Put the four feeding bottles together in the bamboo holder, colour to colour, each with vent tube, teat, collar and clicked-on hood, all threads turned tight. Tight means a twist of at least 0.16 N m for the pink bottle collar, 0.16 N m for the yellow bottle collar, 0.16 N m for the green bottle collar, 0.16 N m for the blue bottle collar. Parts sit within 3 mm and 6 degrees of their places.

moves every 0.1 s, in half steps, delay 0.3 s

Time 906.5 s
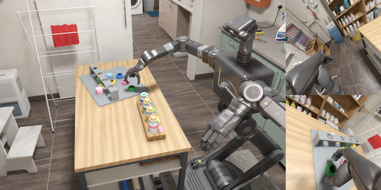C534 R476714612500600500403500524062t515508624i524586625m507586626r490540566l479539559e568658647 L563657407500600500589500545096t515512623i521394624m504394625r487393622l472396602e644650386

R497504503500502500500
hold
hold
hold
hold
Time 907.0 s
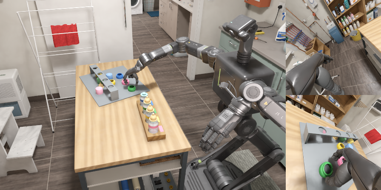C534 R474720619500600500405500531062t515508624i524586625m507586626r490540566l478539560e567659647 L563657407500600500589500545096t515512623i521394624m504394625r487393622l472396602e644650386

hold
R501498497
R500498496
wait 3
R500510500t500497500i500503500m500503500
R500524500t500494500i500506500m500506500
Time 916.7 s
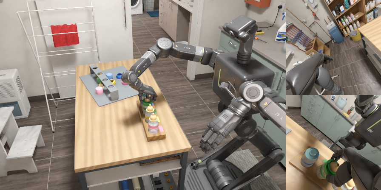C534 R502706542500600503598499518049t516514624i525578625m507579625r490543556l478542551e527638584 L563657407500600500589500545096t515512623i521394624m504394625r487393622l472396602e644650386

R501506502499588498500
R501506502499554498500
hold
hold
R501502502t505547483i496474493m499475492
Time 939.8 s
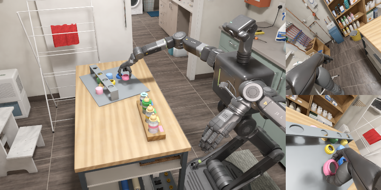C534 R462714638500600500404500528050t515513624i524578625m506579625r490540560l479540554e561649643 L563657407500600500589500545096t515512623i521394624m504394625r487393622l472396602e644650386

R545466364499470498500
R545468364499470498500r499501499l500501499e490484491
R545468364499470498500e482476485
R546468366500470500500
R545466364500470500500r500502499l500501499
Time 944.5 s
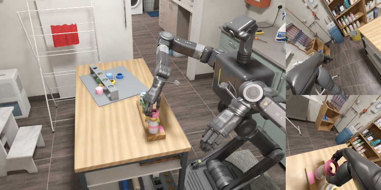C534 R510696500503600499436501423050t514513624i524578625m506579625r490543556l478542551e531633598 L563657407500600500589500545096t515512623i521394624m504394625r487393622l472396602e644650386

R501528502
R501524504
R500524504
hold
hold
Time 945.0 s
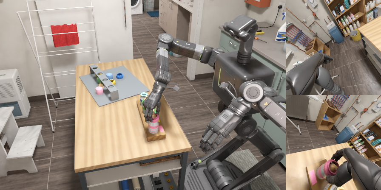C534 R510703500502600498436500423050t514513624i523578625m506579625r490543556l478542551e530636597 L563657407500600500589500545096t515512623i521394624m504394625r487393622l472396602e644649386

hold
R502504506500524500500t504539489i498481496m500481495
R501504504501550497500t505549483i498475494m500476493
R501504504501582497500t506550481i498474493m500475492
R501504504501604497500t506550481
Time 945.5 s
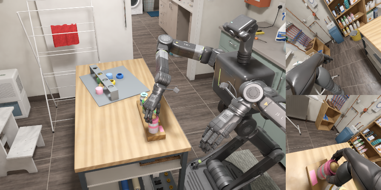C534 R510706500502600498436499423050t514513624i523578625m506579625r490543556l478542551e530637597 L563657407500600500589500545096t515512623i521394624m504394625r487393622l472396602e644649386

R501504504502620499500e487496396
R501504504501624497500
R501504504501624497500
R501504504501626497500
R503504503503626497500e511510387
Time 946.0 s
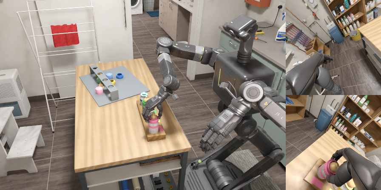C534 R509706500500600496402499482049t514514624i525577625m507579625r490543556l478542551e527637584 L563657407500600500589500545096t515512623i521394624m504394625r487393622l472396602e644649386

R503506503503626497500e522488392
R503504503501624497500
R503504501499624498500t507550480e511548438
R503504503499624496500e509552450
R504504505499624496500e512528453
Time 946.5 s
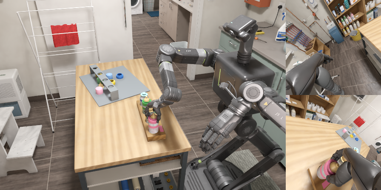C534 R509706500497600498436500577049t514514624i525577625m507579625r490543556l478542551e529638557 L563657407500600500589500545096t515512623i521394624m504394625r487393622l472396602e644650386

R503504503497624499500e513506459
R503504501498624501500
R502504499498626501500
R503504501497624499500e484542532
R501504502497626499500
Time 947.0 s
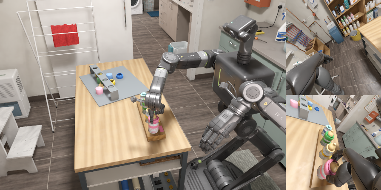C534 R509706501497600501536500593049t515514624i525577625m507579625r490543556l478542551e532644545 L563657407500600500589500545096t515512623i521394624m504394625r487393622l472396602e644650386

R499504503497626499500
R501504502498626501500
R501504502498622501500
R501504502498604501500
R499504503498578501500t507550480i496474493
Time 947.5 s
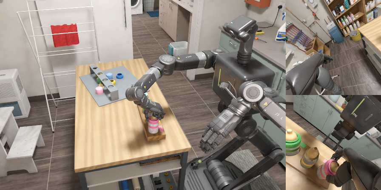C534 R510706501499600504599500515049t515514624i525577625m507579625r490543556l478542551e529651553 L563657407500600500589500545096t515512623i521394624m504394625r487393622l472396602e644650386

R499504503498548501500
hold
hold
hold
hold
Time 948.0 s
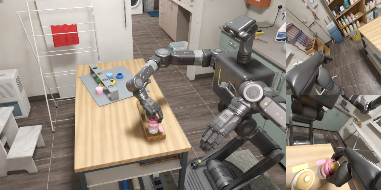C534 R510706500502600503581500441049t516514624i524577625m507579625r490543556l478542551e526651576 L563657407500600500589500545096t515512623i521394624m504394625r487393622l472396602e644650386

R500500504t503530493i498485497m499486497
R500498504t500503500i500498500m500498500
R499494503t500499500i500501500m500501500
R499492503501496502500t500499500i500501500m501502500
R501492502497476503500t500499500i500502500m500502500
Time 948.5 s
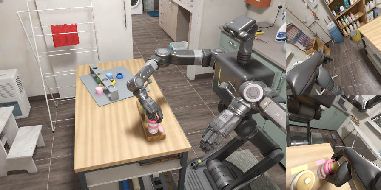C534 R510706500502600502580500440050t517513624i524578625m506579625r490543556l478542551e526651577 L563657407500600500589500545096t515512623i521394624m504394625r487393622l472396602e644650386

R501492502495450504500t500499500i500502500m500502500
R501496502494418502500t499493499i500508500m500507500r500499502l500499501
R501498502498392501500t499491499i500512500m500511500r500498506l501498505
R503498501500376500500t499494500i500508500m500508500r500499505l500499504
R503496501503372501500t499498500i500502500m499503500r500499503l500500505
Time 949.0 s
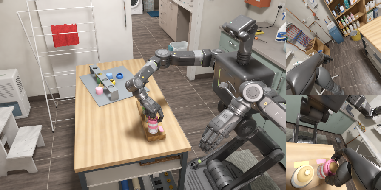C534 R509705501500600500591500459057t517510624i524581625m507582625r490543556l478542551e526651573 L563657407500600500589500545096t515512623i521394624m504394625r487393622l472396602e644650386

R503496501501374502500t499501500m499499500r500500502l500499504e528468409
R503496501500374500500t499502500r500500502l501499504e528450432
R501496504503374501500m500499500r500500502
R502498506503374501500r500500502e507474489
R501498504502374499500r500500502e495490517
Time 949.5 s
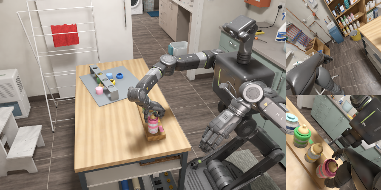C534 R510706500500600499581501558071t515503624i524589625m506590625r490541562l478539557e530649548 L563658406500600500589500545096t515512623i521394624m504394625r487393622l472396602e644650386

R501498502500376500500r500500502e486502537
R500498500500374500500e489478545
R500496500499374503500r500499501e497434544
R501496502501374502500
R504498505502376499500
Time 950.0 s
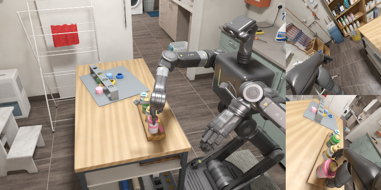C534 R510706501500600500487500599070t515504624i524589625m506590625r490541565l479539559e531643548 L563657407500600500589500545096t515512623i521394624m504394625r487393622l472396602e644650386

R503500503502376499500
R501498504500374500500
R501498504499376498500
R501496502499376498500
R501498502497380499500
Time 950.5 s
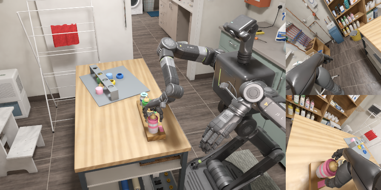C534 R510705500500600500410500544070t515504624i524589625m506590625r490540566l479539559e530630563 L563657407500600500589500545096t515512623i521394624m504394625r487393622l472396602e644649386

R501500502498386501500
R499500503498402501500
R499498503497424499500
R496496501497454499500
hold
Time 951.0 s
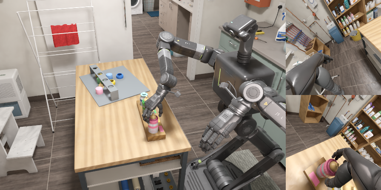C534 R510705501500600501422500437070t515504624i524589625m506590625r490540566l479539559e530630589 L563657407500600500589500545096t515512623i521394624m504394625r487393622l472396602e644649386

hold
hold
hold
hold
Rt500506500i500495500m500495500
hold
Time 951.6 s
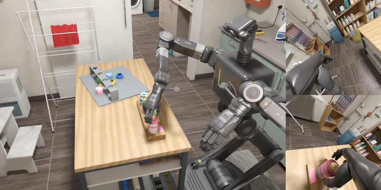C534 R510705500500600500442500418070t515504624i524589625m506590625r490540566l479539559e531631595 L563657407500600500589500545096t515512623i521394624m504394625r487393622l472396602e644649386

Rt500506500i500495500m500495500
Rt500506500i500495500m500495500
Ri500495500m500495500
Rt500505500i500495500m500495500
Rt500499500i500499500m500501500
Rt501515499i499493500m500494499r500500499
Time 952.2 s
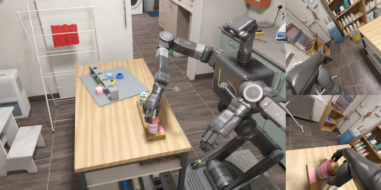C534 R510705500500600500442500418056t515512624i524582625m506583625r490540566l479539559e531631595 L563657407500600500589500545096t515512623i521394624m504394625r487393622l472396602e644649386

Rt503535492i498484497m500484496r500500497l500500498
Rt505550482i498475494m499475492
R501500502500508500500i498474494r500500497l501500497
R501506502500530500500t505549481i497472493m500473492r500500497
R503508503500558500500l501501498
R501510504500588500500r500500497l500501498
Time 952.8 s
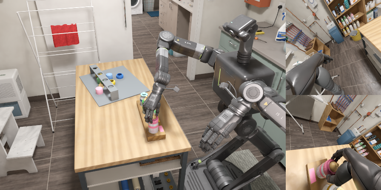C534 R510705500500600500442500418050t515515624i524580625m506581625r490540564l479539558e531631595 L563657407500600500589500545096t515512623i521394624m504394625r487393622l472396602e644649386

R499510503502606499500e488496421
R499510503501618497500r500501497l500500498e491496395
R500510504502624499500e495500384
R500510504502628499500m499474492r500501498l500501498e499512383
R501510504502628499500
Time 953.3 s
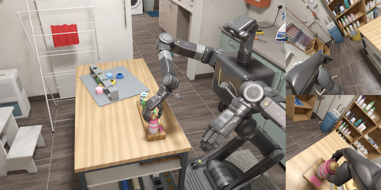C534 R510706500500600499405500469049t515515624i525579625m506581625r490540559l479540554e529631586 L563657407500600500589500545096t515512623i521394624m504394625r487393622l472396602e644649386

R501510504501628497500
R502510506501626497500r499501499l500501499
R501510504501628497500e508556424
R501510504501626497500e507568438
R503510503501626497500t504549480r500501499e511550445
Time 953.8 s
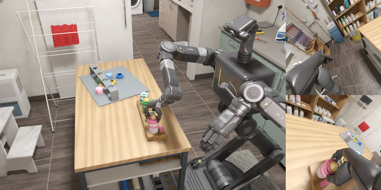C534 R509706500499600499428500569049t515515624i524579625m505580625r490541557l478541552e529634560 L563657406500600500589500545096t515512623i521394624m504394625r487393622l472396602e644650386

R504510505501626497500e516520451
R503510503499626498500e512514464
R501510504499628498500e505522483
R503510501497628499500e492536512
R503510501497626499500e480538539
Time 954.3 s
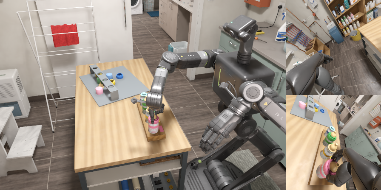C534 R509706500499600500527500596049t515515624i524579625m505580625r490542556l478542551e532644546 L563657407500600500589500545096t515512623i521394624m504394625r487393622l472396602e644650386

R501510502497626499500e475526565
R501510502499628498500e475508588
R500510500499628498500e477504611
R501510502498622501500e479506623
R501510502497602499500
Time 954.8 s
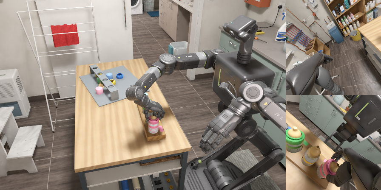C534 R510706501499600500597501522049t515515624i524579625m505580625r490542556l478542551e529649551 L563657407500600500589500545096t515512623i521394624m504394625r487393622l472396602e644650386

R500508500497574499500
R500508500497540499500
R500508500498516501500
hold
hold
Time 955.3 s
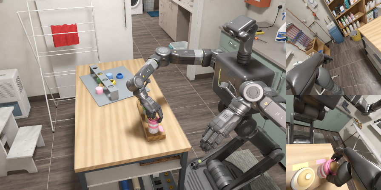C534 R510706501500600500582500442049t515515624i524579625m505580625r490542556l478542551e526648575 L563657407500600500589500545096t515512623i521394624m504394625r487393622l472396602e644650386

R501508502t504548482i497474494m501476493r500501500
R501506502t501524495i498487498m501488498
R501502502t500499500i500500501m500499500r500499500
R500498500i500501500m499501500r500499500
R500494500500496500500t500499500i500502500m499502500
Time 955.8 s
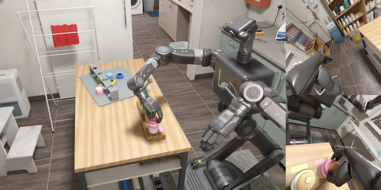C534 R510706501500600500580500440049t515515624i524579625m505580625r490543556l478542551e526648578 L563657407500600500589500545096t515512623i521394624m504394625r487393622l472396602e644650386

R501496502500476500500t500500499i500502500m500502500
R501500502500450500500t500498500i500503500m500503500
R501502502500418500500t500491500i500508500m501509500r500498502l500500502
R501500502501392502500t500490500i499510500m501510500r500499506l501498505
R503498501501378502500t500494500i499506500m501507500r500499505l500499503
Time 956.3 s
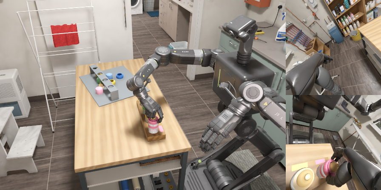C534 R510706501500600500586500448056t515512624i524582626m505583625r490542556l478542551e526648576 L563657407500600500589500545096t515512623i521394624m504394625r487393622l472396602e644650386

R503496501500374500500i500501500m501501500r500500504l501498505
R503496501502372499500t500501500m500497500r500500502l500499504e532480407
R501496504503374501500i500499500m500497500r500500502e528460432
R500496504501374502500r500500502
R500498504501374502500r500500502e506474493
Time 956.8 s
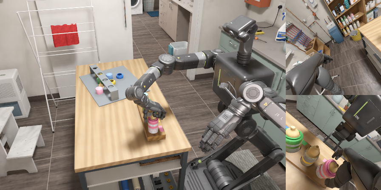C534 R510706500500600499592500539073t515503624i524590626m506592625r490540562l479540557e529650552 L563657406500600500589500545096t515512623i521394624m504394625r487393622l472396602e644650386

R501498504501376502500r500500502l501500501e494492517
R501498502501374502500r500500502e485506535
R500498500501374502500e489478538
R500498500500374500500e497436544
R501496504500376500500
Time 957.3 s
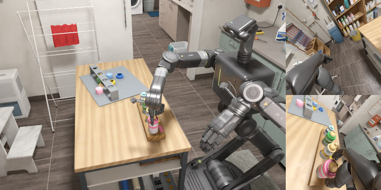C534 R510706501500600500508500600071t514504624i524590626m506590625r490540565l479539559e532643546 L563657407500600500589500545096t515512623i521394624m504394625r487393622l472396602e644649386

R502496506500378500500
R503498503500376500500
R501498502500376500500
R501500502500376500500
R501498504500376500500
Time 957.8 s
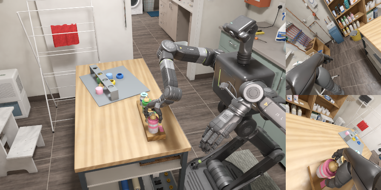C534 R510706500500600500422500563071t514504624i524590626m506590625r490540566l479539560e530632559 L563657406500600500589500545096t515512623i521394624m504394625r487393622l472396602e644650386

R501498504500380500500
R501498504498386501500
R499500503497404499500
R498498501497424499500
R496498501497454499500e506496521
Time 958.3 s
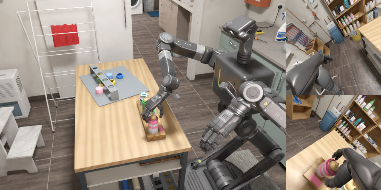C534 R510706501500600501412500452071t514504624i524590626m506590625r490540566l479539560e529630585 L563657407500600500589500545096t515512623i521394624m504394625r487393622l472396602e644650386

R498498501
hold
R501500502500500500500
hold
R499498503
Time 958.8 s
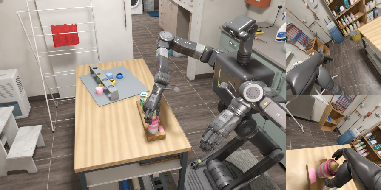C534 R510706500500600500443500418071t514504624i524590626m506590625r490540566l479539560e531631595 L563657407500600500589500545096t515512623i521394624m504394625r487393622l472396602e644650386

hold
Rt501506500i500496500m500495500
hold
Rt500506500i500496500m500495500
Rt500506500i500496500m500495500
Ri500496500m500495500
Rt500505500i500496500m500495500
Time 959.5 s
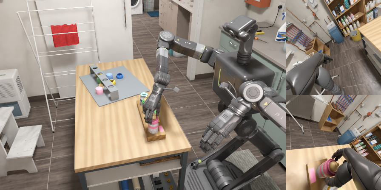C534 R510706500500600500442500418062t515509624i524586626m506585625r490540566l479539560e531631595 L563657407500600500589500545096t515512623i521394624m504394625r487393622l472396602e644650386

Rt500499500i500495500m501500500
Rm500501500
Rt501515499i499494500m500493499r500500499l500500499
Rt503536492i499486498m499483496r500500497l500500497
Rt505551482i498477495m499476492
Ri498475494m499476492r500500497
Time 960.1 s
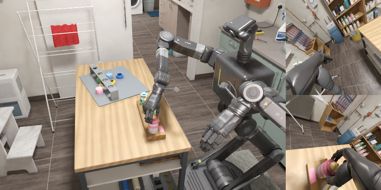C534 R510706500500600500442500418055t515511624i524581626m506582625r490540566l479539560e531631595 L563657407500600500589500545096t515512623i521394624m504394625r487393622l472396602e644650386

R501500502500508500500t505549481i497473493m500473491r500500497l501501498
R501504504500530500500l501501498
R503508503500558500500t504549481r500500497l501501498
R501510502500588500500r500500497l500500498
R501510502499606498500
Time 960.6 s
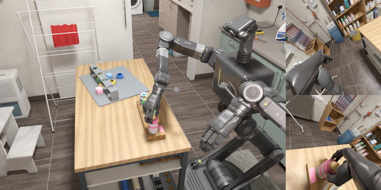C534 R510706500500600500441500419049t516516624i524580625m505580625r490540562l479540557e531631595 L563657407500600500589500545096t515512623i521394624m504394625r487393622l472396602e644650386

R501510502499618498500t506549480i497474494r500501497l500500498
R500510504502624499500e494504387
R501510504502626499500e501506382
R501510504502626499500r499501499l500501498e506520389
R501510504502628499500
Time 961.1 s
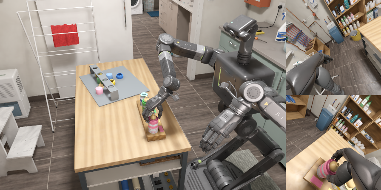C534 R510706500500600499402500480049t514515624i524580625m505580625r491540558l479540553e529632581 L563657407500600500589500545096t515512623i521394624m504394625r487393622l472396602e644650386

R502510506501628497500
R503508503501626497500m500474492r500502499e508556424
R503510503501626497500e507572438
R503516503501626497500e511556445
R504522505499626498500e512534453
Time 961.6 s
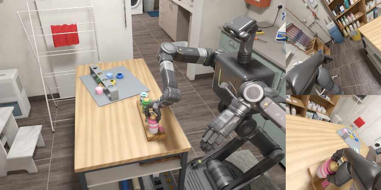C534 R509706500499600499436500577049t515515624i524580625m505580625r490542556l478541551e530636556 L563657407500600500589500545096t515512623i521394624m504394625r487393622l472396602e644650386

R503528503499626498500e513524465
R503532503499626496500
R503532501497626497500e492556512
R503532501497626497500e482552539
R501532502497626499500e477532564
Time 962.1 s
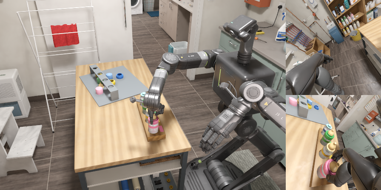C534 R509707500498600500537500593049t516515624i524580625m505579624r490543556l478541551e532645544 L563657407500600500589500545096t515512623i521394624m504394625r487393622l472396602e644650386

R501530502499628498500
R501530502499628498500
R501530502499622498500
R501528502499600498500
R501528502497574499500
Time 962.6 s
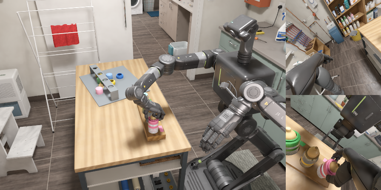C534 R510707501499600500599501511049t516514624i524578625m505578624r490543556l478541551e528651555 L563657407499600500589500545096t515512623i521394624m504394625r487393622l472396602e644649386

R499526503497542499500
hold
hold
hold
hold
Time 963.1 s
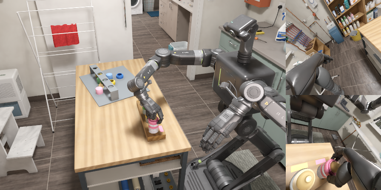C534 R510708500500600499581500441049t512514624i525578625m506579624r490543556l478541551e526651578 L563657407499600500589500545096t515512623i521394624m504394625r487393622l472396602e644649386

R497516503t506538490i498483497m500482496
R497504503t501511499i499495500m500494500
R497494503t500499500i500501500m500500501
R497488503503496501500t500499500m500501500
R499488503501476502500t500499500i500502500m500501500
R501494502500450500500t500499499i500502500m500502499
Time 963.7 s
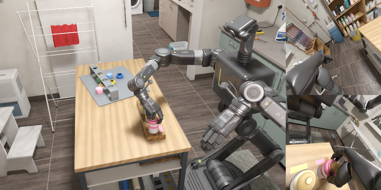C534 R510707500500600499580499440050t512514624i525578625m506579624r490543556l478541551e526651578 L563657407500600500589500545096t515512623i521394624m504394625r487393622l472396602e644650386

R503500501500416500500t501494500i499506500m500506500r500499502l500499501
R502500499500390500500t502489500i499511500m500512500r500498504l500499503
R502498499500374500500t503492500i499509500r500496505l500498506
R503498501501372502500t502498500i499504500m501505500r500498506l501499505
R503498503501370502500i500499500m501499500r500500504e527472411
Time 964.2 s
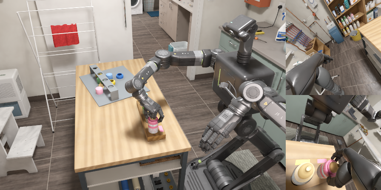C534 R509706501500600500595500467058t512509623i525582625m506583624r490543556l478541551e526651569 L563657407500600500589500545096t515512623i521394624m504394625r487393622l472396602e644649386

R501498504503372501500t501502501m500497501r500501503l500500502e527456435
R500498504503370501500i500499500r500500502l500500502
R500496504503374501500r500500502e507470491
R501498504500396500500m500499500r500500502e496490512
R501498504500424500500l501500501e492504518
